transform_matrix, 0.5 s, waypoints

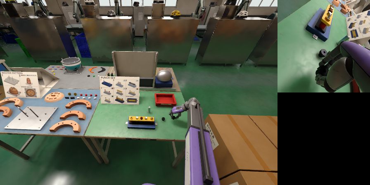R 693 -27 63, -1 0 -100, 3 100 0, 20, tips 15 31 122, 22 64 123, 4 67 122, -13 61 120, -28 63 107. Base. Camera 40 185 894, 74 13 -66, 17 -98 0
matrix: -0.999 0.030 -0.012 0.693 0.030 1.000 0.004 -0.027 0.012 0.004 -1.000 0.063; gripper: 0.020; thumb: 0.015 0.031 0.122; index: 0.022 0.064 0.123; middle: 0.004 0.067 0.122; ring: -0.013 0.061 0.120; little: -0.028 0.063 0.107
base: 0.000 0.000 0.000

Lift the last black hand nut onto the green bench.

matrix: -0.983 0.184 0.001 0.706 0.184 0.983 -0.002 -0.065 -0.001 -0.001 -1.000 0.028; gripper: 0.005; thumb: 0.016 0.046 0.117; index: 0.021 0.057 0.121; middle: 0.004 0.059 0.120
